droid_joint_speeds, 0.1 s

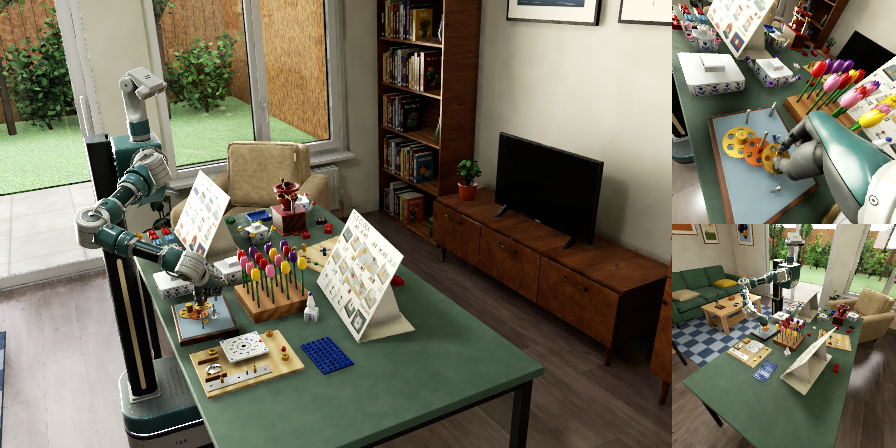R joints 106 134 -118 94 118 -82 -80, 124 -502 860, -17 21 -96, 75 66 1, 1, tips 16 34 125, 16 56 127, 7 44 67, -10 42 59, -22 41 54. Torso joints 705. Base. Camera -90 -2203 1787, 34 86 -38, 92 -38 -4

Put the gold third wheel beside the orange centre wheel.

[0.07, -0.03, -0.14, -0.08, 0.01, 0.03, -0.06, 1.00, 0.000, 0.000, 0.000, 0.000, 0.000, 0.000, 0.000, 0.000, 0.000, 0.000, 0.000, 0.000, 0.000, 0.000, 0.000, 0.000, 0.000, 0.000, 0.00]
